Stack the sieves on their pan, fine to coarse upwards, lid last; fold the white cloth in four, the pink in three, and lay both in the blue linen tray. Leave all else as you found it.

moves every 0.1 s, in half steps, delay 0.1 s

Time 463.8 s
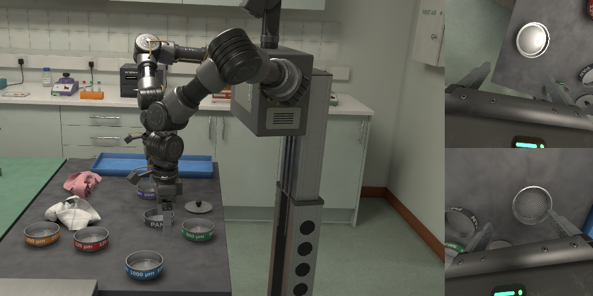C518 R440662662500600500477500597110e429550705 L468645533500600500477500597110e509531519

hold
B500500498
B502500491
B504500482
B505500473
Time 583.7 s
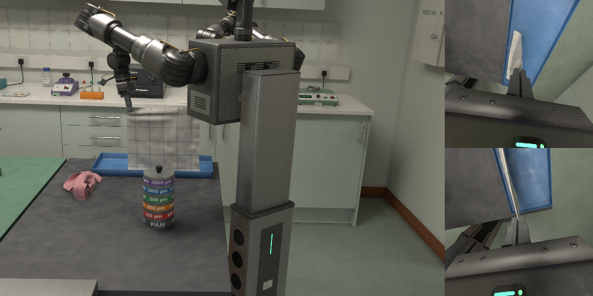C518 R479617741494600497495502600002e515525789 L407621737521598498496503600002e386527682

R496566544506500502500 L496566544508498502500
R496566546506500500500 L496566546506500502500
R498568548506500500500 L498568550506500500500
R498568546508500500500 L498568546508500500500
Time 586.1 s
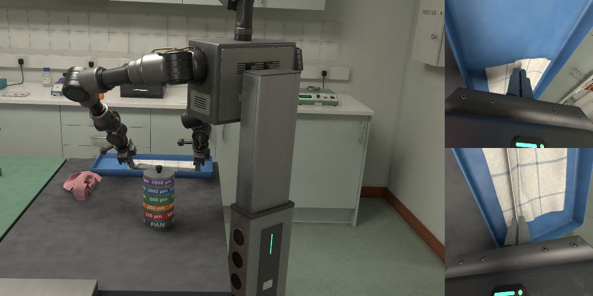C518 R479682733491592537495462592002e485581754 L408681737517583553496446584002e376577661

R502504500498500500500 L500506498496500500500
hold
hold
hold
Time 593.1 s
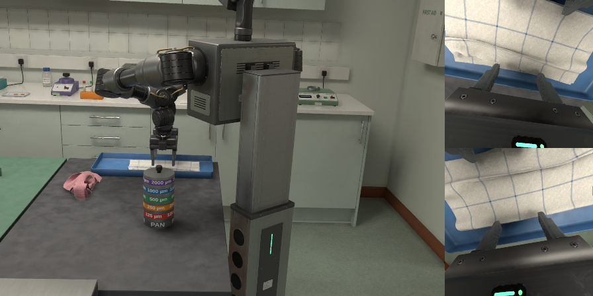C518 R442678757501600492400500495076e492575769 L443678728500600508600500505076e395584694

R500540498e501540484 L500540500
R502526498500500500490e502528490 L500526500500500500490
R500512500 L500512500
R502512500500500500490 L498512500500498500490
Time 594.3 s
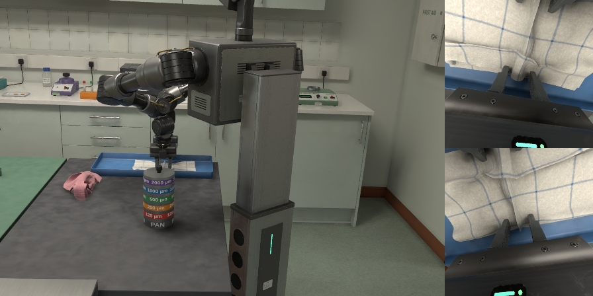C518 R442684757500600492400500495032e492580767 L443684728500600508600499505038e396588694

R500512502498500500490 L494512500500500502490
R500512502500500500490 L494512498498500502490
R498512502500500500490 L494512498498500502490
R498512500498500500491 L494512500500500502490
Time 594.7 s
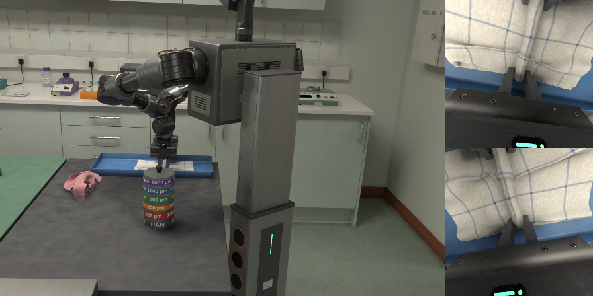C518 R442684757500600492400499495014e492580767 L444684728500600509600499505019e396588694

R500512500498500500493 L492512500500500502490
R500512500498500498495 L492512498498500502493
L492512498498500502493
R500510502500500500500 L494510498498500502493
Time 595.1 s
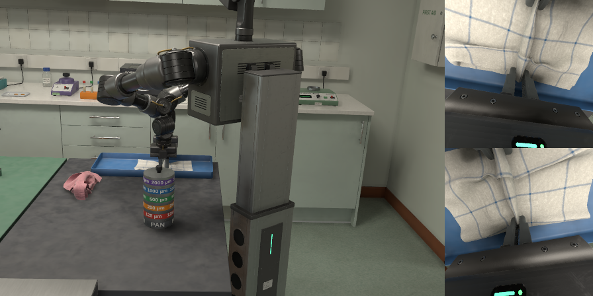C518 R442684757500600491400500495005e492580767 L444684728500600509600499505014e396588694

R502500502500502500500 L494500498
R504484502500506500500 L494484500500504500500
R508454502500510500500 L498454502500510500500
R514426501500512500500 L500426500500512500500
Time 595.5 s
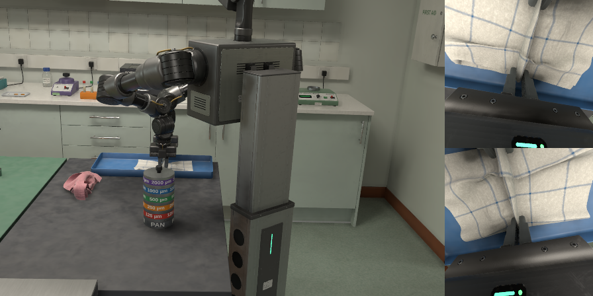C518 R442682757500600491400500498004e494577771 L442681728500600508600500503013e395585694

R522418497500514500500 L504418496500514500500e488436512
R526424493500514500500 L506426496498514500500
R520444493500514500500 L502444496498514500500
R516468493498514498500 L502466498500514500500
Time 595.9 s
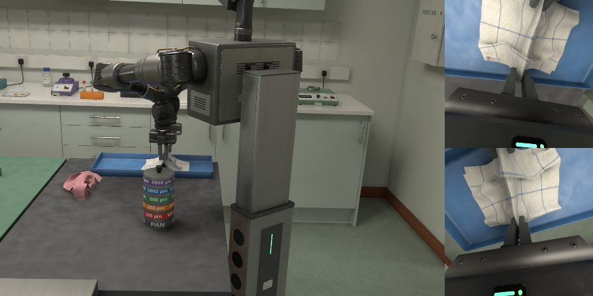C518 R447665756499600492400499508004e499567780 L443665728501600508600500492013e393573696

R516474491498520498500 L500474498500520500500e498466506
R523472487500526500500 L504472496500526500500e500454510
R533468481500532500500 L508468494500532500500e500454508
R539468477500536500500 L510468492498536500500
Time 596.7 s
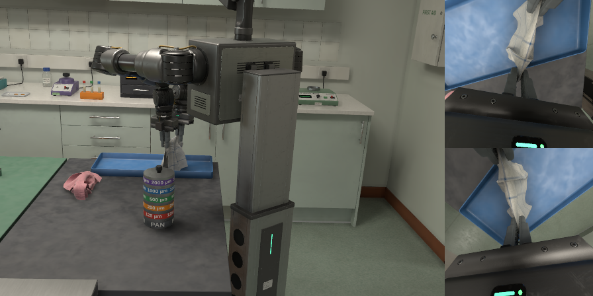C518 R460651748495600493414499551004e508561789 L446651726504600507586500449010e392558697

R541478471498538498500e504472506 L510476492500536500495
R541480469500538500500e502468502 L510480492498538500500
R537484469500536500500e496474498 L510484494500536500500
R533492471498534498500 L510492494500534500500
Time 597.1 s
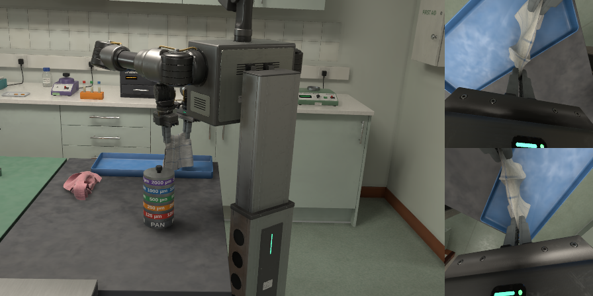C518 R468646742493600495432499573004e509555789 L448646724506600506568500427004e392554698

R529496469498536498500 L510496494500536500490
R529496467500538500500e483490485 L510496494500536500500e500498502
R529500465500538500500e477478477 L512500494500538500500e508496510
R529502465500538498500e475488477 L514502495500538500500
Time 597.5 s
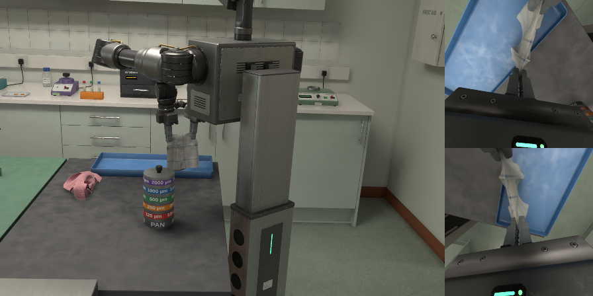C518 R475645735491600496454499589004e505553787 L450645723508600504546500411004e393554699

R531504463500538498500e473502475 L514504497500536500500
R529504463500536500500 L514504497500536500500
R525506467500534500500 L512506496500534500500
R523506471500530498500 L510506498500530500500
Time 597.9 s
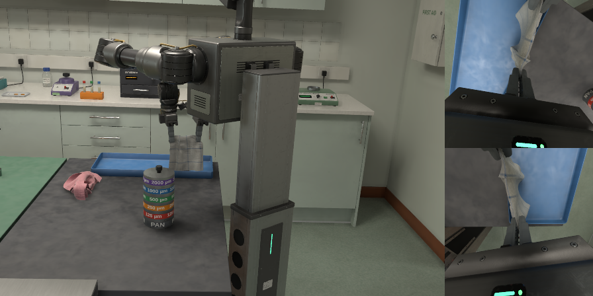C518 R481646727491600499480499598004e500554781 L453646722509600502520500402004e395554701

R517502479500522498500e475480471 L506502498500522502500
R513502486500512500500e481472477 L502500498500512502500
R506500492498506500500e492482490
Re500494500 L498500500500502500500
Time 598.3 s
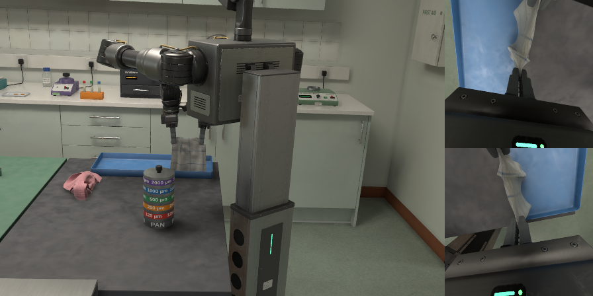C518 R484647723491600500494500600004e496550777 L455647721509600501506500400004e396554702

R502500502500500498500
hold
L498500500500498502500
hold
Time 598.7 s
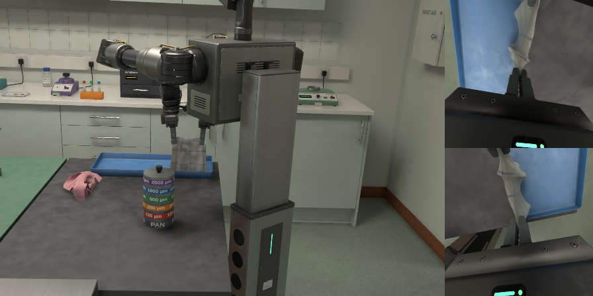C518 R484647723491600500495500600004e495550777 L455647721509600500505500400004e396555702

hold
hold
hold
L496500502
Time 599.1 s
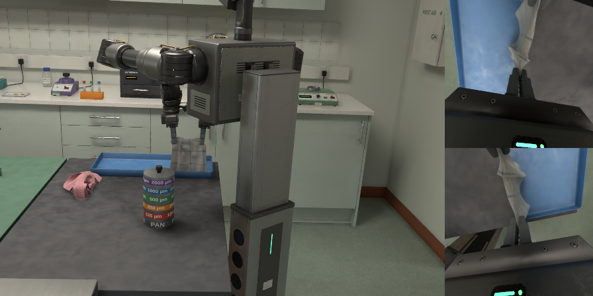C518 R484647723491600500495500600004e495550777 L455647721509600500505500400004e397555702

hold
hold
hold
R502506508498500500500 L496506508498500502500
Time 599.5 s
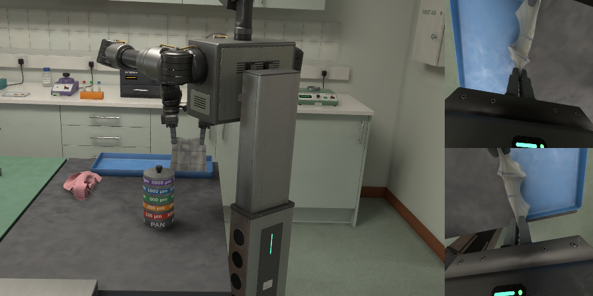C518 R484647723491600500495500600004e495550777 L455647721509600500505500400004e397555702

R501516518496500500500 L495514518496500500500
R501530536492498498500 L495528534492498500500
R498542548488498498500 L492542548488498502500
R498550556486500499500 L494552556486498501500
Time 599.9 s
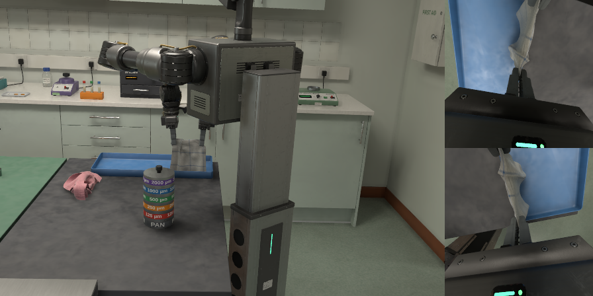C518 R483652728492600496495504600004e504557786 L455651726509599496505495400004e400559706

R500556558486500501500 L494556558488498500500
R500558558488500502500 L494558554490498498500
R498560556488500502500 L494560552490498498500
R498560554488500502500 L492560552488500500500
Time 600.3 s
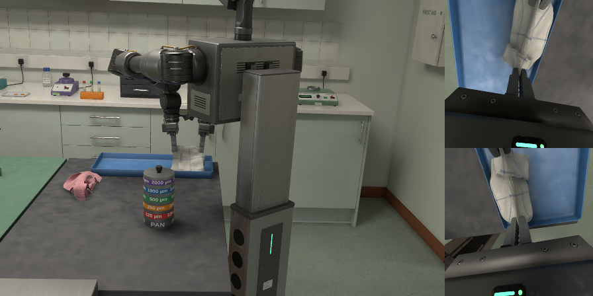C518 R483664740491599486495514599004e520568796 L454664738511598486505486401004e409568712

R498560554488500502500 L492558554488500500500
R500558554488500502500 L494558554490498500500
R500554550488500502500e538530511 L494554550490498500500
R501538536492500502500 L495538536494498500500
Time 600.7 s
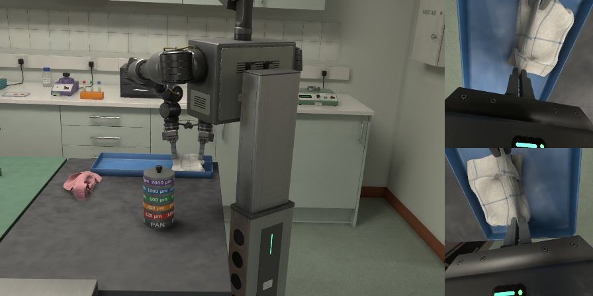C518 R482676751490597477496523597004e530577800 L453677749513597477505476403004e425577720

R501524524496500502516 L495522522498498500516
R500512512 L494510508
R500504504 L496504502
L500502502500500502500
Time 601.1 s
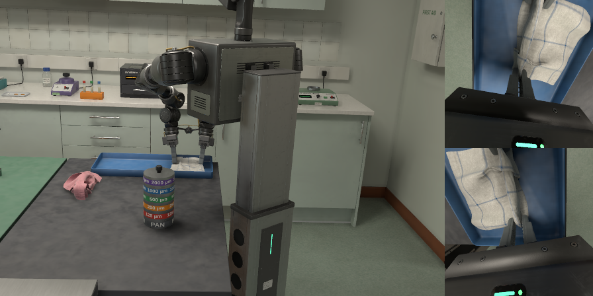C518 R482681755489596474495526596020e533579800 L453681753514596475505474403017e430579721

hold
hold
hold
R500496500 L498496500
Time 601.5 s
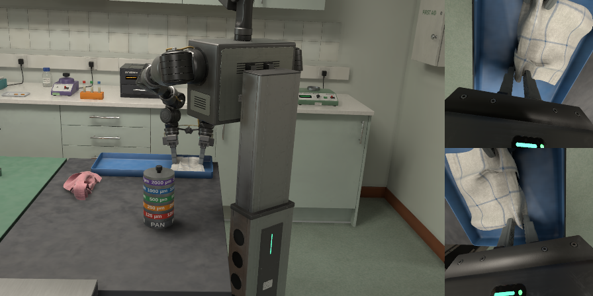C518 R482681755489596474495526597020e533579800 L453681754513596475505474404020e431579722

R500492502 L498492500
R500488502 L498488502
R502486504 L498486504
R504482504 L498482504
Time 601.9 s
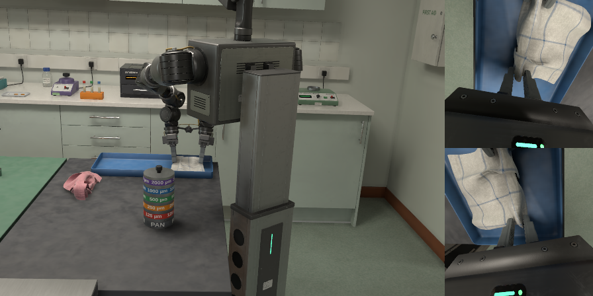C518 R482679756489596474495526597020e533577801 L453679754513596475505474403020e430578722

R504476506 L498476506
R504464510 L494464510
R504454512 L494454512
R504460510 L496458510
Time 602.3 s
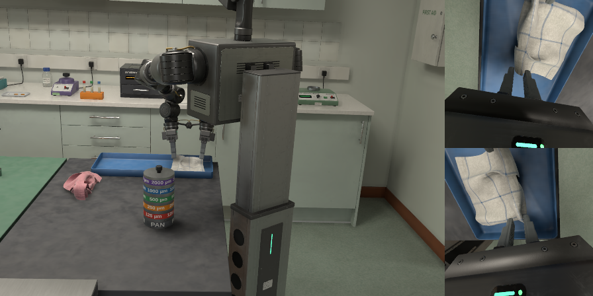C518 R483673757489596474495526597020e536572803 L451673756513596475505474403020e429573722

R504474506 L498472506
R502494502504498498500 L498494502504500500500
R498512498508498498500 L500512498508500500500
R494532494516500499500e467512485 L502534494514500503500e473510485
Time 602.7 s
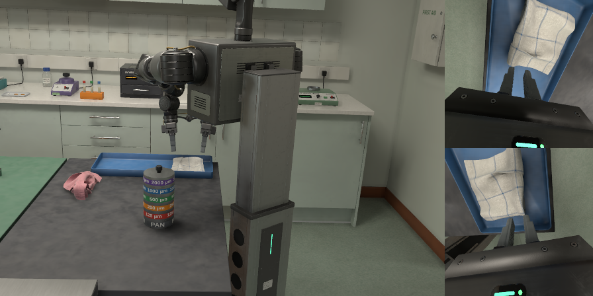C518 R484669759490596476495524597020e535570803 L451669757513597477505476403020e426571721

R494546492522500499500e453520476 L504548494522500505500
R494552492526500499500 L506552492526500505500
R494550492526500499500 L506550492526500505500
R496536494520500499500 L504536494520500503500
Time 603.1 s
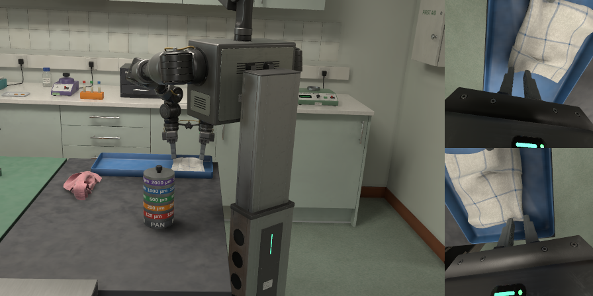C518 R483677758490599490495510599020e527574799 L452677756510599490505490401020e420575718

R498522498512500498500 L504522496512500500500
R500512498 L502508500
R502502500 L502502500
R502490500 L502490500
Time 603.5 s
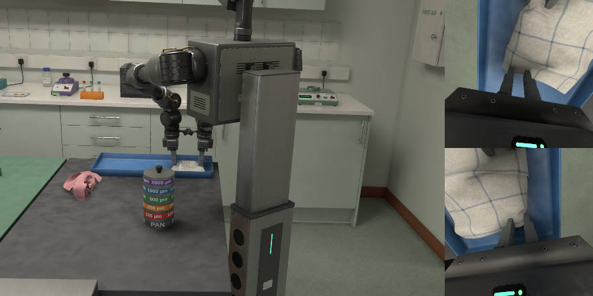C518 R482683757492600500495500600020e521578795 L453683755509600500506500400020e416579715

R500476500 L500474500
R498448500 L498448500
R500426500e496438510 L496426498
R504408500 L484410489
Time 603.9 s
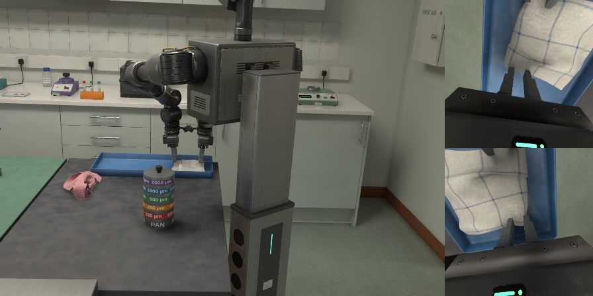C518 R482675757491600499495500600020e521569797 L453675755509600500506500400020e413571714

R510406498 L471406483
R510418498 L461416479
R508432500 L457432476e459440472
R506454500 L467456483e471458481
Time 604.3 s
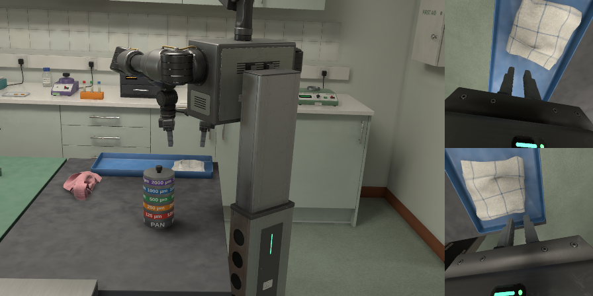C518 R484656757491600500495500600020e523555799 L446656752509600501506500400020e404558709

R506472500 L478472489500500500514
R502488502 L482488489
R500496500500500500500 L479502483500500502500
R500500500 L465512469
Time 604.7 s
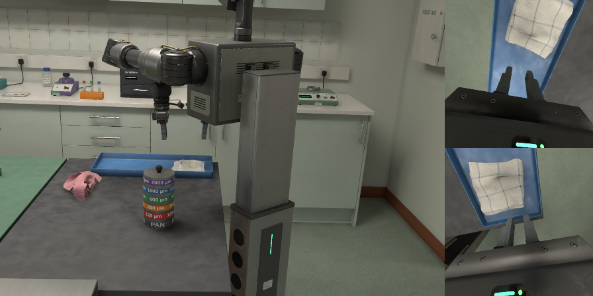C518 R485650757491600499495500600020e524552799 L441651749509600501506500400034e400554706

L446516454500500502500
L432518441500498502500
L424522435498498504500
L422522433
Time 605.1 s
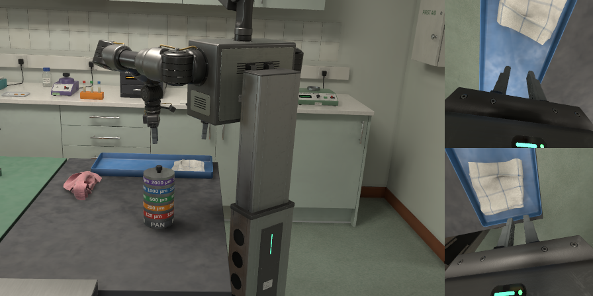C518 R485650757491600500495500600020e524552799 L428654738507600501506500400034e389557694

L422522433500500504500e453504428
L422522433500498504500e457502426
L422522433500498504500e461502424
L420522433e465502425
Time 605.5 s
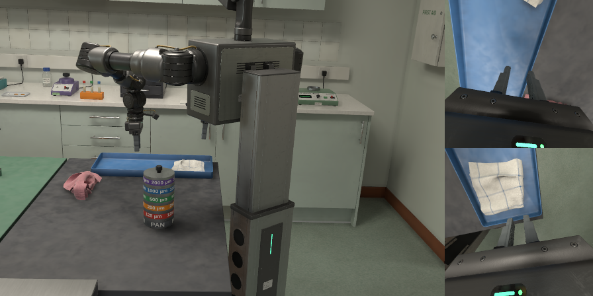C518 R485651757491600499495500600020e524552799 L411659724504600500507500400034e379558678

L420522431500498504500
L422522431500498504500
L424520435500498504500
L430520441
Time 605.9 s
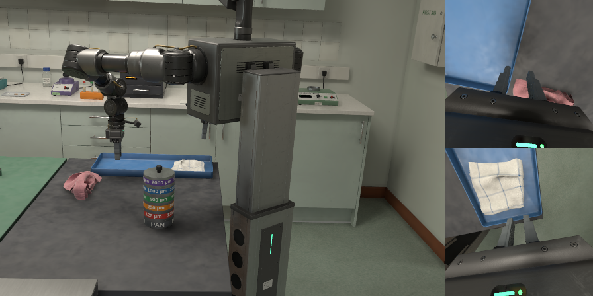C518 R485651757491600500495500600020e524552799 L394664709502600500508500400034e373559661

L440516450500500504500
L457512464e492510456
L475506479e495512470
L490502490e498508488
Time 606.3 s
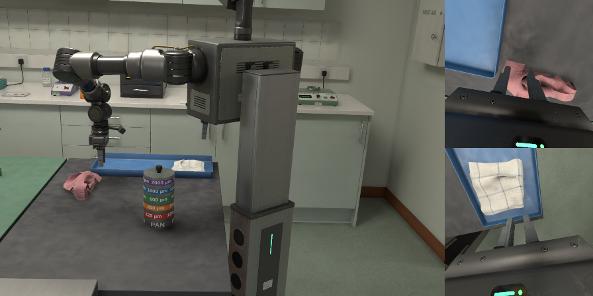C518 R485651757491600500495500600020e524552799 L382668700500600500508500400034e371561651

L498500498e500502498
Le500502500
hold
L500500500
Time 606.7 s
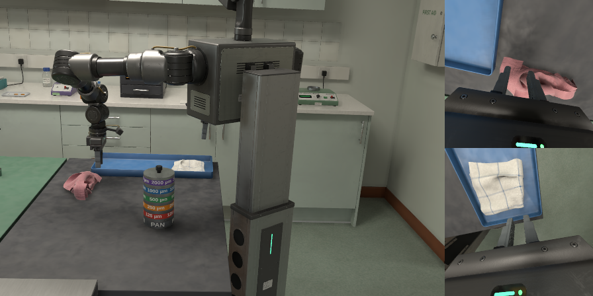C518 R485651757491600500495500600020e524552799 L381668699500600500508500400034e371562651

L502510500
L502522500
L502538502
L502552502
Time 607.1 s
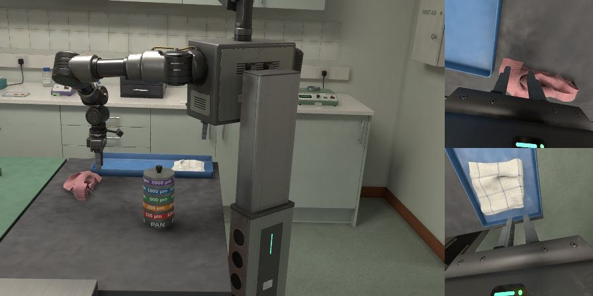C518 R485650757491600500495500600020e524552799 L381671699500600500509500400034e371565652

L502558500
L502556500
L504544500
L504528500500500500493
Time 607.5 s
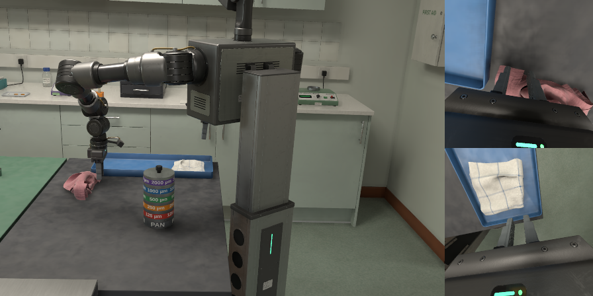C518 R485650757491600500495500600020e524552799 L382683699500600500508500400034e373573655

L502514498
L502508498500500500487
hold
L498508496498500498493
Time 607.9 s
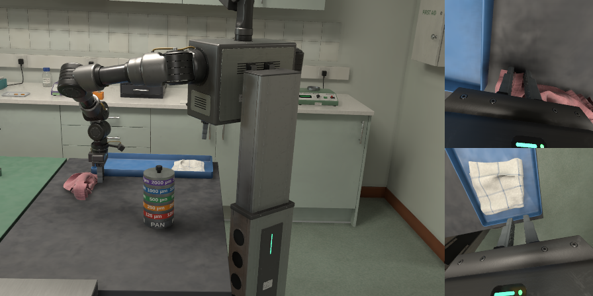C518 R485650757491600500495500600020e524552799 L382685699499600501508501400021e373573655

hold
L500508496498498500494
hold
L500508494498500500494
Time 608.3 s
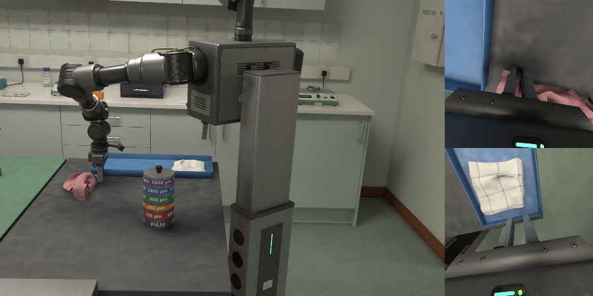C518 R485650757491600500495500600020e524552799 L382685700499600501509501400011e373573655

L500508494498502498494
L500508494498500498495
L500508496498500498495
L500506494
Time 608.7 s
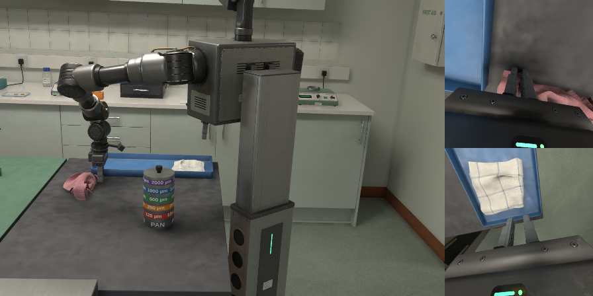C518 R485650757491600500495500600020e524552799 L382685700499600501509501400009e373573655

L500496494
L500480496
L498450500e492460492
R500498498500500500540 L500424500
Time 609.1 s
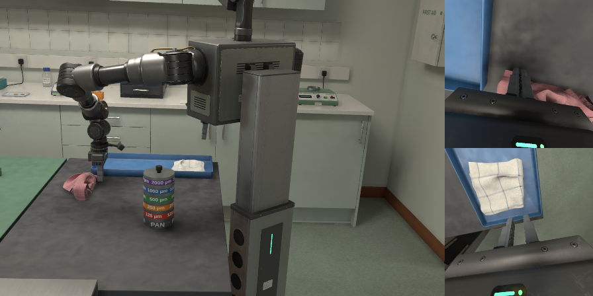C518 R484651757491600500495500600020e524552799 L382682699500600500509500400002e372569654

R498496500500498504540 L504404502
R492490500498496508540 L506396502
R480478501497494516540 L506392508498498500500
R472468503495490522540 L506392510498496500500e498434492
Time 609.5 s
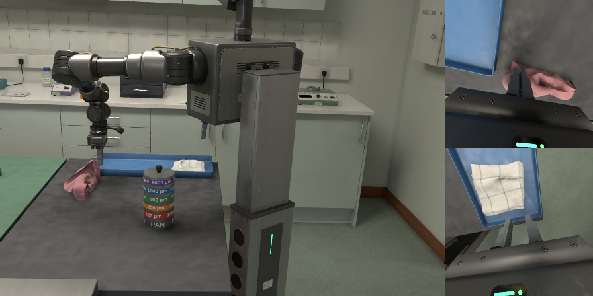C518 R483649757487599498493501600042e526551801 L383661700500600500509500400002e371556650

R464462503493488528540 L507390514500496500500e502430496
R462456503493486532540 L509390514500496500500
R462454501493486532532e555498520 L509392514498496500500
R462454501491486532500e557504520 L509392514498496500500e514420507
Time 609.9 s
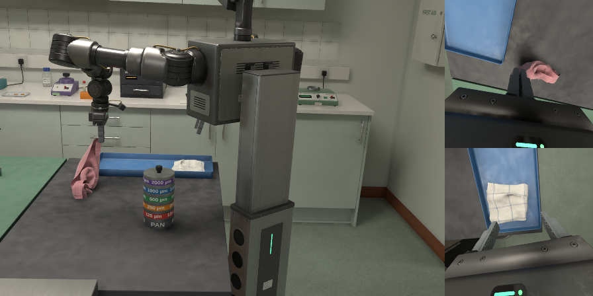C518 R475640757467594492483503599100e538550805 L384637702499600501512501401002e371542648

R458452500491486532500 L509392514498496500500e518410507
R460454503493486532500 L509394518500496500500e524408507
R462456501493486534500 L515398523500496498500e528416509
R462452501491486534500 L519394529500496498500e535412517
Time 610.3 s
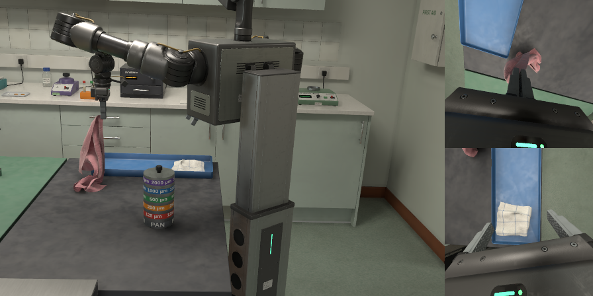C518 R467631757450585483473503596110e547552808 L386617705499600500515500401003e375528649

R466456501493486530500 L521398535498496500500e539420525
R470460501493488526500 L524402543498496500500e545422532
R480472501495492518500 L530410549500496500500e551426538
R488482500498496512500 L534412555500496500500e550434542
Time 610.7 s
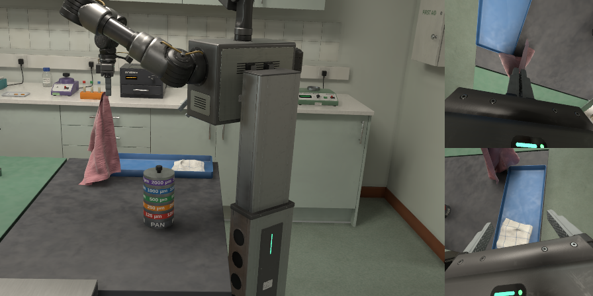C518 R459621758434570473462501593110e557557810 L391592714500600500518500402003e386506656

R494492500 L536418559500496500500e552446550
L540424564500496500500e564444554
L538434563500496500500e564450552
L534444555e552466546
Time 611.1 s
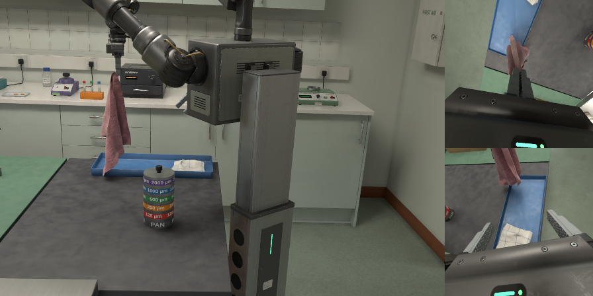C518 R458619758432567472461500592110e558558810 L399574727499600500521500402003e399494666

L525460541500498500500e537480535
L513478523e521490521
L504490508e510494508
hold
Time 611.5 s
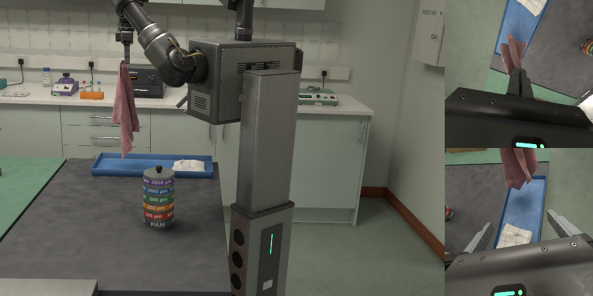C518 R458619758432567472461500592110e558558810 L404567735499600500522500403002e405490672

hold
L500500500
hold
hold
